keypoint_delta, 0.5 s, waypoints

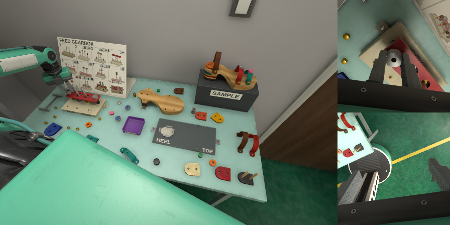R 569 137 130, 0 100 0, 89 0 -46, 110. L -537 574 595, -1 100 0, 89 0 46, 24. Base. Head 27 52. Camera 660, 0 79 61, 100 0 0

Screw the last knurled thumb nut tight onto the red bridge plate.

R500500500 L500509499478500490520501512 B500500500 E500500
